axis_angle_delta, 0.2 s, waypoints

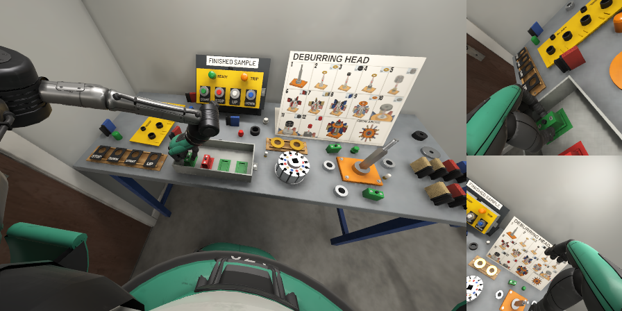R 423 -246 496, 0 0 -100, 100 0 0, 96, tips 15 -12 123, 21 106 124, 4 106 125, -13 107 122, -28 104 102. L 406 223 36, -4 1 -100, -5 -100 -1, 6, tips 16 -32 124, 15 -61 125, 7 -45 63, -10 -43 56, -22 -42 51. Base. Head 9 49. Camera 112 12 488, 58 10 -81, 15 -99 -1

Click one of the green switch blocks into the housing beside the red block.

right position: 0.0 -0.1 -0.1; rotation: -0.36 0.93 0.00 0.2
left position: 0.0 0.0 -1.6; rotation: -0.87 0.15 0.47 0.9; gripper: 0.0; thumb: 0.2 -2.7 -1.1; index: 0.6 2.8 -1.3; middle: 0.0 0.0 0.0; ring: 0.0 0.0 0.0; little: 0.0 0.0 0.0
base: 0.0 0.0 0.0
head: -0.1 -0.1
